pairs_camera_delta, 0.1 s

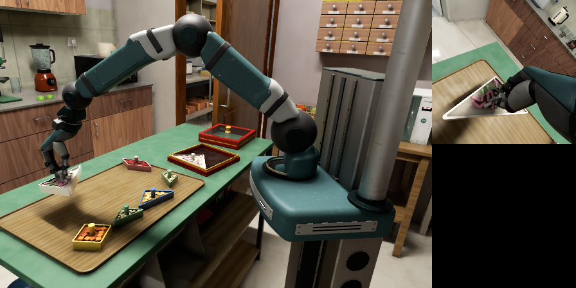R -452 82 858, 17 96 21, -94 9 32, 5, tips 16 37 124, 21 59 126, 4 55 123. Base. Camera 519, 4 -94 -34

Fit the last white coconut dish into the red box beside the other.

position x=+36 y=-7 z=+30 rotation rx=+0.4 ry=+2.2 rz=+2.0 grip=-5 thumb thumb_x=+2 thumb_y=+10 thumb_z=-4 index index_x=+0 index_y=-11 index_z=-4 middle middle_x=+0 middle_y=-1 middle_z=+0 | base forward=+0 left=+0 turn_left=+0.0
